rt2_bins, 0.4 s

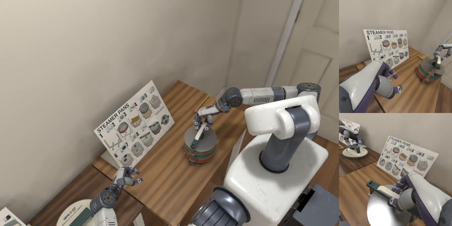R 439 -177 197, -14 41 -90, 89 45 7, 13, tips 16 32 124, 21 60 125, 4 59 125, -12 57 122, -28 56 109. L 461 203 202, -26 -72 -64, -94 34 0, 11, tips 15 -29 124, 15 -65 125, 7 -43 74, -10 -41 66, -22 -39 60. Base. Camera -30 459 1233, 48 -44 -76, -70 -71 -3

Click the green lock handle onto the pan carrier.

0 128 128 122 128 128 128 255 128 128 128 128 128 128 128 128 128 128 128 128 128 128 128 128 128 128 128 128 128 226 128 128 128 128 128 128 128 128 128 128 128 128 128 128 128 128 128 128
